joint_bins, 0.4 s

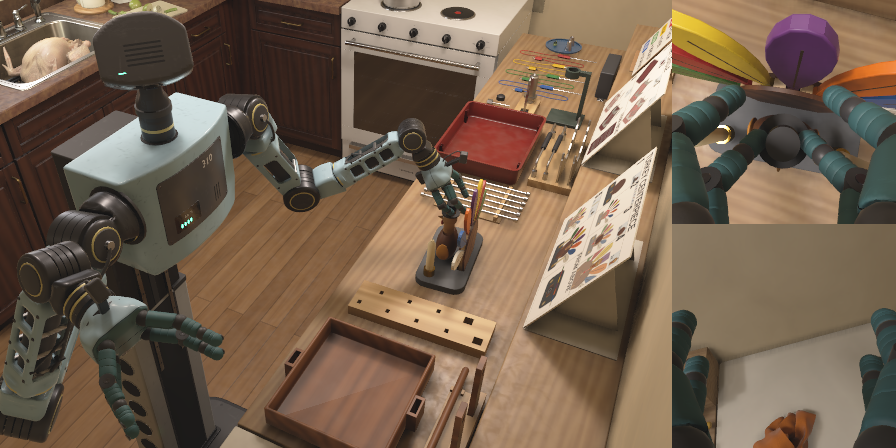R joints 11 52 46 137 -128 89 -64, 436 -450 550, 95 -19 -24, -23 -97 -13, 112, tips 19 -66 131, 19 66 131, -19 66 131, -19 -66 131. L joints 11 21 32 103 22 -89 78, 497 516 189, 55 14 -82, 25 -97 -1, 50, tips 19 33 131, 19 -33 131, -19 -20 133, -19 18 133. Torso joints 831. Base. Camera 832 -795 1168, -36 70 -62, 89 45 -1

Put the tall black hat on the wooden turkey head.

128 128 128 128 128 128 128 255 128 128 128 128 128 128 128 128 128 128 128 128 128 128 128 128 128 128 128 119 128 130 128 128 126 128 128 120 129 128 136 130 128 128 128 128
